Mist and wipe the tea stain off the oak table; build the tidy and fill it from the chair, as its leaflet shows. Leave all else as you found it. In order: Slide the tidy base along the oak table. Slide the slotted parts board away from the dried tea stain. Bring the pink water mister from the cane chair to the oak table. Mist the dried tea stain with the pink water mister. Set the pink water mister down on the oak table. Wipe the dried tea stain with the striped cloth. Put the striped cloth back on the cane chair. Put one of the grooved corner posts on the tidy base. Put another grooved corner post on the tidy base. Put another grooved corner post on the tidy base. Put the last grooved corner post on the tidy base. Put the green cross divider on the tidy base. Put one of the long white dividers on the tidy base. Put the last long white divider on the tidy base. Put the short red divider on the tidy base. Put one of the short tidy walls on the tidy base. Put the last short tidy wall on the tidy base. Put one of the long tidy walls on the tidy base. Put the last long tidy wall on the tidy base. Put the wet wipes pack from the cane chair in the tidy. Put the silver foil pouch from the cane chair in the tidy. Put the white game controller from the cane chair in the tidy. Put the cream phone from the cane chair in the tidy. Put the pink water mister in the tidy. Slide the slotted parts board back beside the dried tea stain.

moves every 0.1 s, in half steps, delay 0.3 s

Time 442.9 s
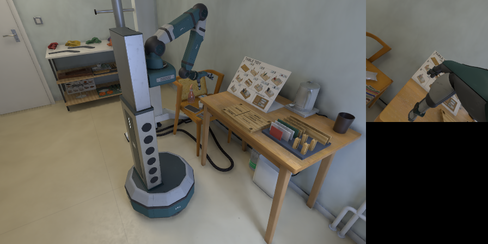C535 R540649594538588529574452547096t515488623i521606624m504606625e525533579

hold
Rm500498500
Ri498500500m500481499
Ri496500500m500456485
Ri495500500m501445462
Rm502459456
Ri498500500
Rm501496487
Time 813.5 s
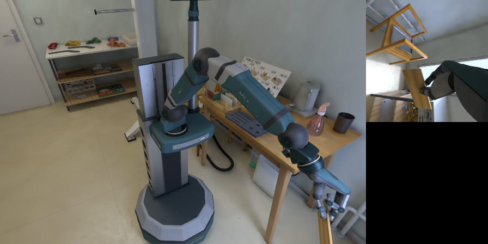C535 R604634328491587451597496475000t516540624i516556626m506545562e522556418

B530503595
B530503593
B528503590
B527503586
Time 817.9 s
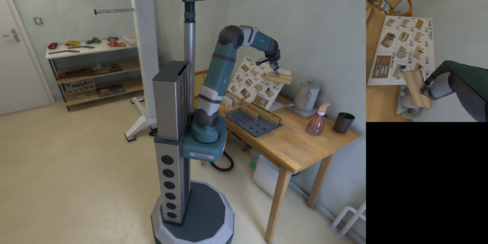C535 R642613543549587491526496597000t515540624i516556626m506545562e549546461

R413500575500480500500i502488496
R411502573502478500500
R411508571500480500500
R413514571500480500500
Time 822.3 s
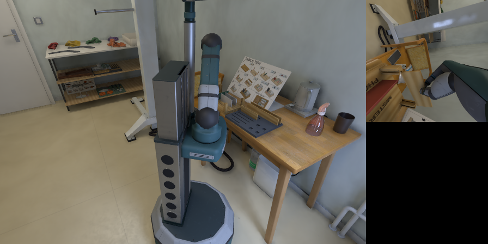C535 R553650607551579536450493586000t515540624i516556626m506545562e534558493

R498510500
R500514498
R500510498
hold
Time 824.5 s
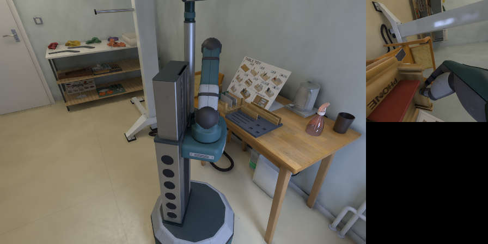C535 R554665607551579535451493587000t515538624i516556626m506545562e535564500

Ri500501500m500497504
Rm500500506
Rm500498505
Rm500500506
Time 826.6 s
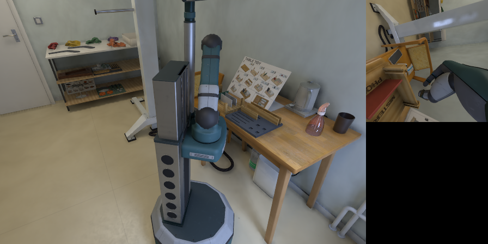C535 R554653607551579535451493587013t515528626i515568627m507543582e535559494

Ri506515497m503533508
Rm503519499
hold
hold
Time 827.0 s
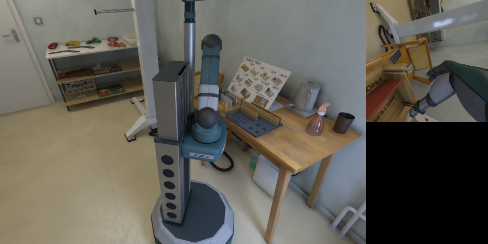C535 R554653607551579535451493587093t515491624i521603625m504595627e535559494

B495500495
B487500485
B477501474
R500500498 B469501464
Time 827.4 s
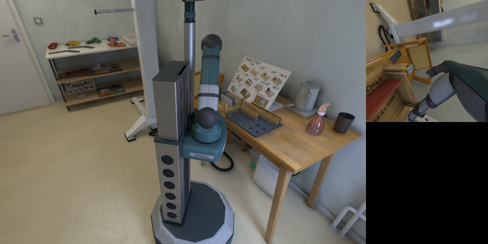C535 R554653607551579535451493587096t515487623i524604625m507606625e534559494

B460502455
B452502445
R500498500 B445503437
B439504431
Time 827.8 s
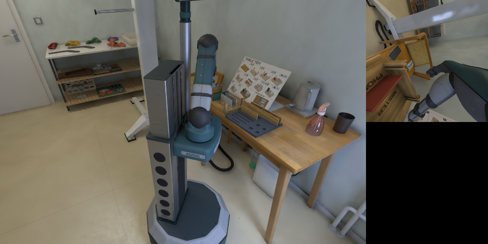C535 R557653605553579531458493591096t515487623i524604625m507606625e530559495

R502500500 B434504425
B431505422
R500500500 B429505419
B428506418
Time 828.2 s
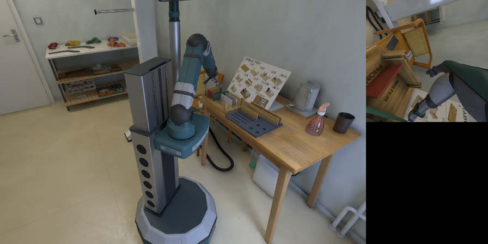C535 R565653601558579520476493597096t515487623i524604625m507606625e518559498

B428506418
R502500500 B429505420
B432505425
B437505428
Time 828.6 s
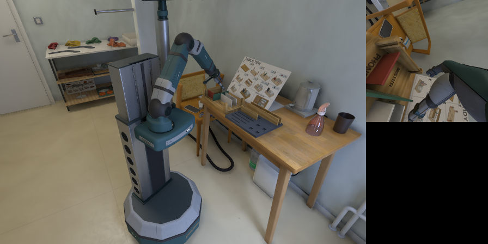C535 R573653594562579504503493600096t515487623i524604625m507606625e499559508

B442504434
R500500498 B449503443
R498500502 B456503451
B464502460
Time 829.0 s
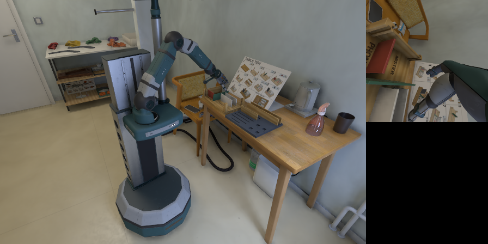C535 R579653587561579490524493597096t515487623i524604625m507606625e487559519

B472501471
B482501481
R500500500 B492501490
R500500500 B493501496
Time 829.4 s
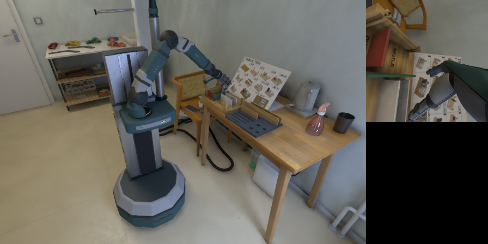C535 R580653583560579484535493593096t515487623i524604625m507606625e482559525

B484501498
B470501499
B457501503
B447500504
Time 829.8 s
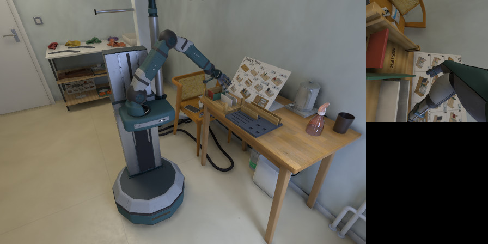C535 R580653583559579482537493592096t515487623i524604625m507606625e481559528

B440500505
B436500504
B436500503
B439500504
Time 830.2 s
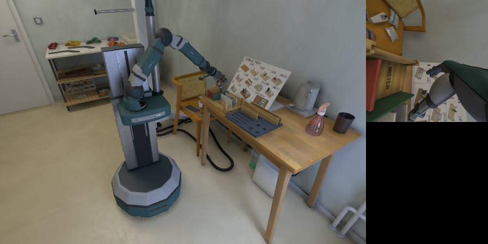C535 R573653600559579482538493592096t515487623i524604625m507606625e474559543

B445500504
B455499504
B467499503
B481499502
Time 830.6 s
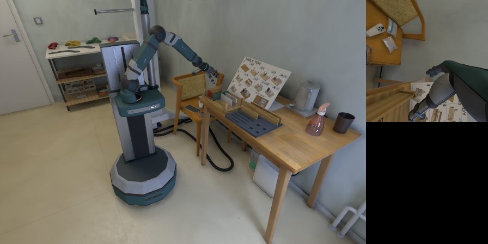C535 R562653624559579482538493592096t515487623i524604625m507606625e463559567

hold
hold
hold
hold
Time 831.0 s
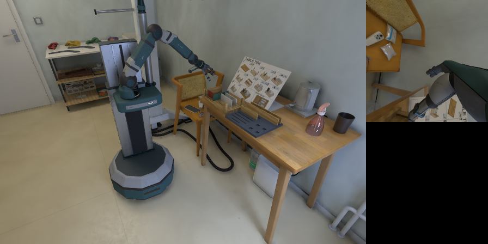C535 R556653637559579482537493593096t515487623i524604625m507606625e457559581

hold
hold
hold
hold
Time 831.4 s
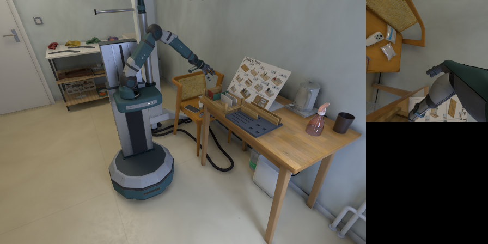C535 R557653636559579482537493593096t515487623i524604625m507606625e457559581

R528500468500508502500t500505501i500496500m500495500 B500500500
R555502433500516502500t500512501i500488500m500487500
R569504415500518504500t500516501m500487500
R567502415498518504500t500514500m500488500
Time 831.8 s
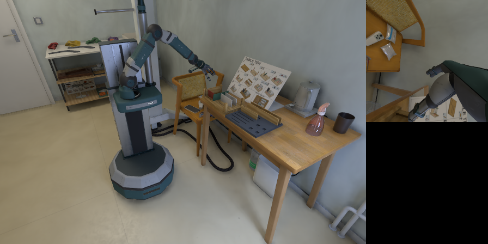C535 R557653635559579482537493592096t515488623i524604625m507606625e457559580

R565500413498518504500t500513500i500491499m500488500
R563502409500518502500t500513500i500487500m500488500
R561502407500518502500t500513500i500487500m500488500
R557502405500518502500t500511500i500488500m500488500
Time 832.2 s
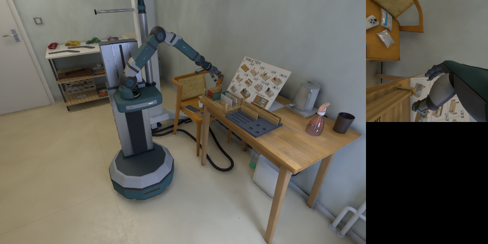C535 R572654616553581473551495586068t515506624i524590625m507589625e464563575

R555500403500518502500t500509500i500488500m500488500
R551502401500518504500t500509500i500488500m500488500
R547500399500518504500t500509500i500488500m500488500
R545502399500518502500t500510500i500495500m500495500
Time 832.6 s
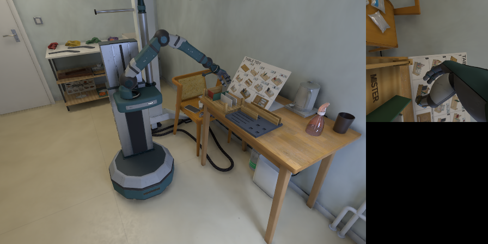C535 R584654597547582467562496578038t515520624i524573625m507573625e470567569

R541500398500518502500t500503500i500495500m500495500
R537502396500518502500t500504500m500497500
R535500396500518502500t500500499i500499500m500499500
R531502394500518502500t501506499i500497499m500497499
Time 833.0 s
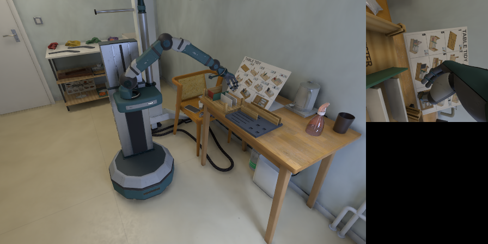C535 R593655579541583462571497571019t515530624i524563625m507564625e474570564

R529502394500518502500t500501500i500499500m500499500
R525502392500516502500t500504499i500497499m500497499
R525502392500516504500t500507498i499496499m500496499
R523500400500516502500t500501500i499500500m500499500
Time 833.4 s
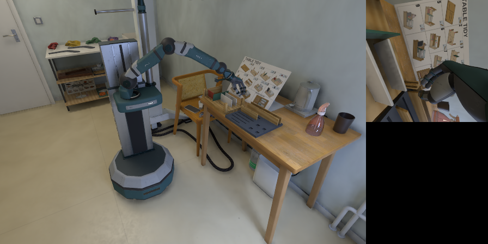C535 R599655557534584458579499561013t516533624i524560625m507561625e479574557

R513500434t500502500i499500500m500499500
R504498474500504500500t500496502i501503501m500503501
R498498496
Rt500497501
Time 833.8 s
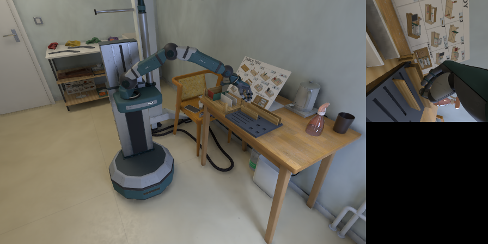C535 R604656536527585455586500552007t515536623i523559625m507558625e483581548

R498504500
R492522510
R486542518502500500500
R488546514
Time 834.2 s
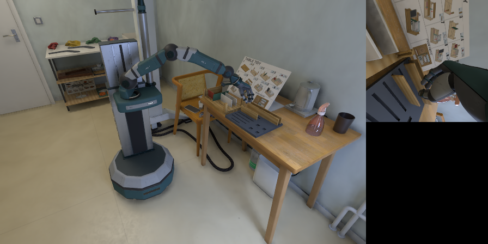C535 R604656535527585454586500551012t515534624i524560625m507560625e483581548

R494538506
R498534502
R500532500500500502500
R500532500
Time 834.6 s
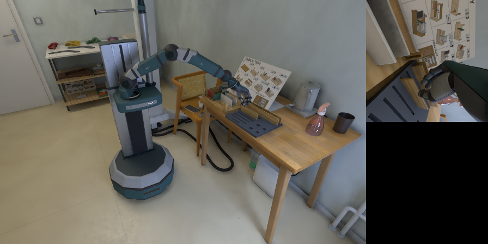C535 R602663538527585455586500552012t515533625i524560625m507560625e484582548

R500528500
R500520500
hold
hold
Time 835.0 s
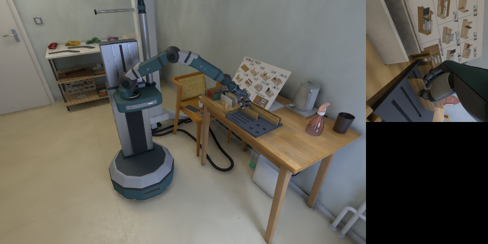C535 R602671538526586455586500552012t515533625i524560625m507560625e486585548

hold
Rt500506500i500495500m500495500
hold
Rt500506500i500495500m500495500
Ri500495500m500495500
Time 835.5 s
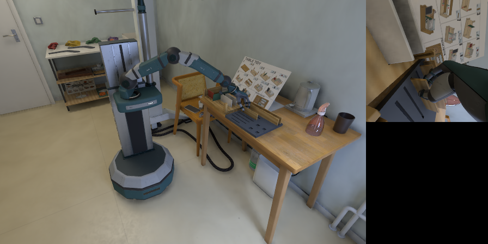C535 R602672538527585455586500552012t515533625i524560625m507560625e486586548

Rt500504498i499498499m500498499
Rt501512495i498495497m499496497
Rt502520492i498493496m499493495
Rt502520492i498491497m499492496
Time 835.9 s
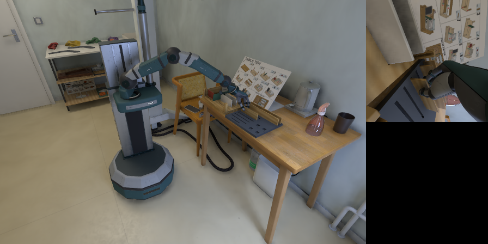C535 R602672538527585455586500552003t515537625i525555626m507555626e486586548

hold
Rt502518493i498491497
hold
hold
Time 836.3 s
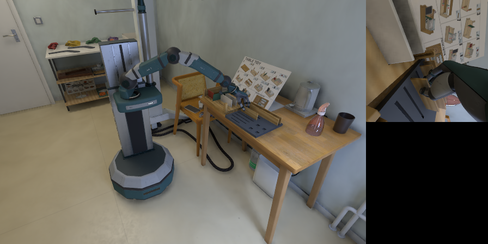C535 R602672538527585455586500552001t515540624i524555625m506555625e486586548

R498488500
R498470500
R500440500
R500418500
R500402500
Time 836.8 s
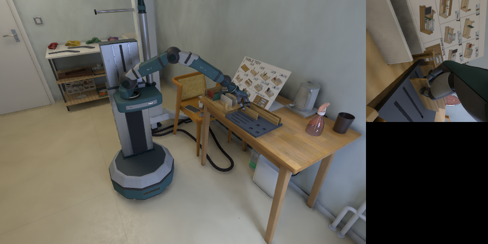C535 R602669538527585455586500552001t515540624i524555625m506555625e485585548

R498404498
R500438498
R500478498
hold
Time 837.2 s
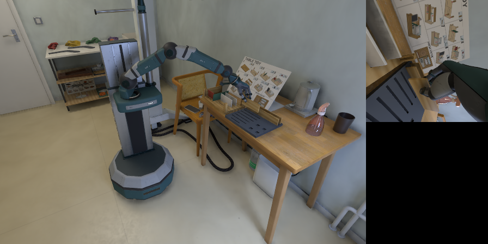C535 R602651538527585455586500552001t515540624i524555625m506556625e481577549

hold
R497490544500492498500
R493480590500486498500
R491474614498482498500
